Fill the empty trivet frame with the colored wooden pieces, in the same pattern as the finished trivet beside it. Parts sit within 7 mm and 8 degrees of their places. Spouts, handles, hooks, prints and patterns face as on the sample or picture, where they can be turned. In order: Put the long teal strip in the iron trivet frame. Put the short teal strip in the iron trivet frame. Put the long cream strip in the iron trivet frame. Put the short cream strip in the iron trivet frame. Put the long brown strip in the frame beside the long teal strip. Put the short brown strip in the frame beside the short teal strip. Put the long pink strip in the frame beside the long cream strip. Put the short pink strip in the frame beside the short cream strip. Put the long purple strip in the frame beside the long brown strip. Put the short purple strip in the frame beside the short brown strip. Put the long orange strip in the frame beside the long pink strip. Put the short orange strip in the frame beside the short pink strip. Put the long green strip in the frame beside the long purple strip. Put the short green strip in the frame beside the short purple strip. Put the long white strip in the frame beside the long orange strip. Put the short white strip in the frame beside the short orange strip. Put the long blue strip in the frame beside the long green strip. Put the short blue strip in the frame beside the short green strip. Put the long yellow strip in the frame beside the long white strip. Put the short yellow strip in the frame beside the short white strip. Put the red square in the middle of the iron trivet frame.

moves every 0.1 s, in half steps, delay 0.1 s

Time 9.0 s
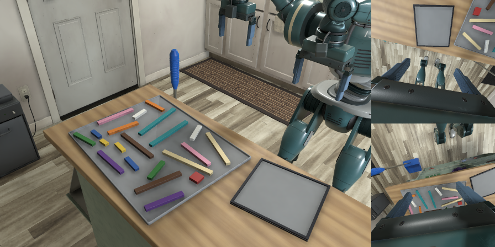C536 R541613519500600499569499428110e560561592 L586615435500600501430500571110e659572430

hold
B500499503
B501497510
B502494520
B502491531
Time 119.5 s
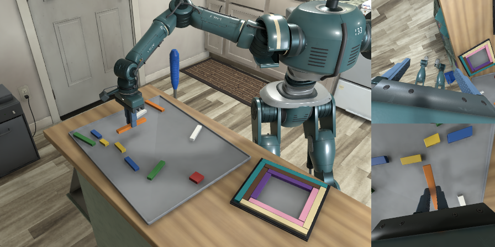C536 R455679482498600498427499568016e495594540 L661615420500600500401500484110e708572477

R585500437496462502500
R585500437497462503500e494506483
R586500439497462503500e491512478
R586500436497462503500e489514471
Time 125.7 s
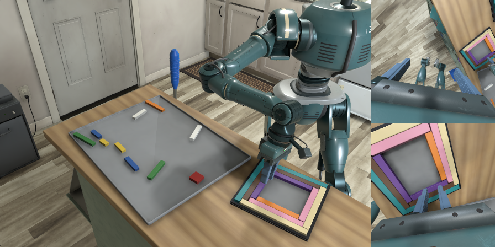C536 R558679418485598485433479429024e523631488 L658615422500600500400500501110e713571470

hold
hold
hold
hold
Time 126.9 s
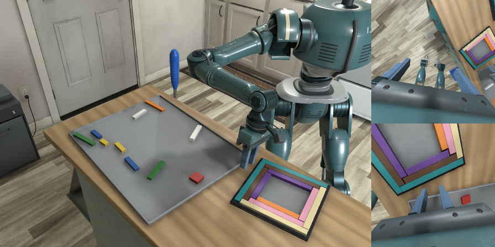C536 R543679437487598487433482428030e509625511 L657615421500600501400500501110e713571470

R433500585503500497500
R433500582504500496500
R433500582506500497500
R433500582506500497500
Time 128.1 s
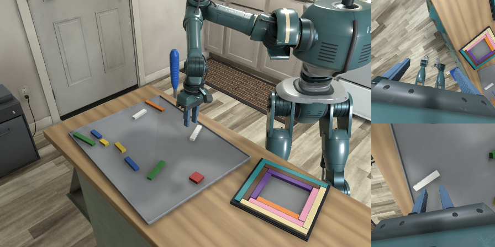C536 R499679491495600494433492426030e512594564 L657615421500600501400500501110e713571470

R433500582506500497500
R433500582
R431500584503500497500e519498535
R431500581503500497500e515506528
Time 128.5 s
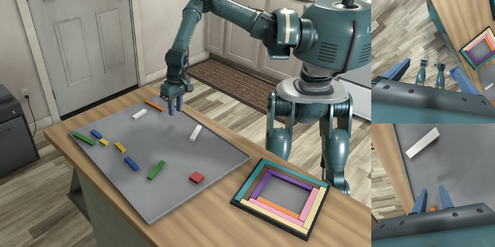C536 R485679509497600497433495426030e517591572 L657615421500600501400500501110e713571470

R432504579506498497500e510508521
R438514576
R445520566503500497500
R459518549
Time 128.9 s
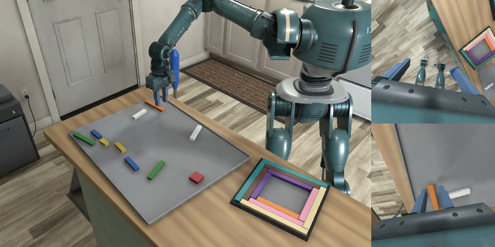C536 R471681526499600499433499426030e518594575 L657615421500600501400499501110e713571470

R474512530
R489506514
R496502504
hold
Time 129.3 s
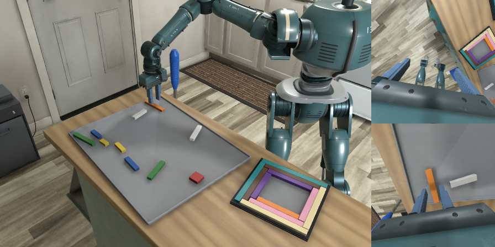C536 R467683531500600500433500426030e518595575 L657615421500600500400500501110e713571470

hold
hold
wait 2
R499512501
R500522503501500499500
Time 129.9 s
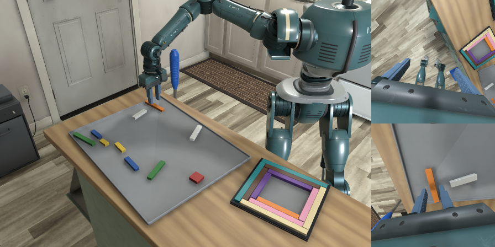C536 R466683531500600500433500426030e518595575 L657615421500600500400500501110e713571470

R500526503
R500522500
R500512500
hold
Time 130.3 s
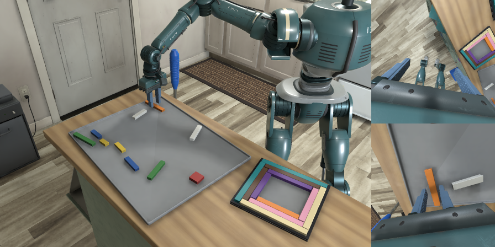C536 R466688532500600500433501426030e517596574 L657615421500600500400500501110e713571470

hold
R500500500500500500480
hold
hold
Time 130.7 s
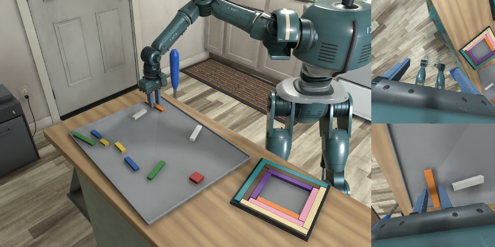C536 R466688532500600500433501426018e517596574 L657615421500600500400500501110e713571470

hold
hold
hold
R500500500500500500494
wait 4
R500484500
R503470497
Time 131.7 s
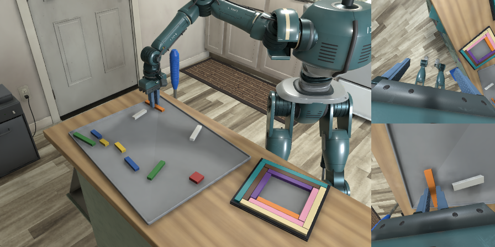C536 R466687532500600500433501426016e517596574 L657615421500600500400500501110e713571470

R517464483500506500500
R535468464500512500500
R555472442499518499500e504484498
R569480428498524496500e498490493
